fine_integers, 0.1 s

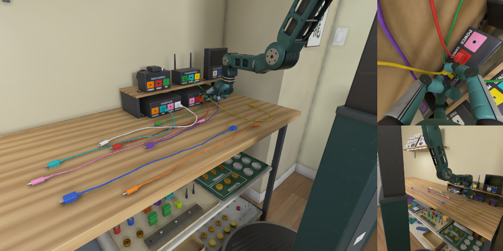R 578 37 34, 68 18 -71, 68 18 71, 28, tips 0 29 107, 16 9 152, -16 9 152. Base. Camera -311 623 370, 81 -41 -42, -45 -89 1
57784,3745,3386,15478,20126,8299,2755,0,2942,10660,1601,924,15218,-1586,916,15203,0,0,0

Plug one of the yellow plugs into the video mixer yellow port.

57769,3750,3392,15476,20126,8294,1839,0,2944,10600,701,424,15218,-686,416,15203,-6,0,0
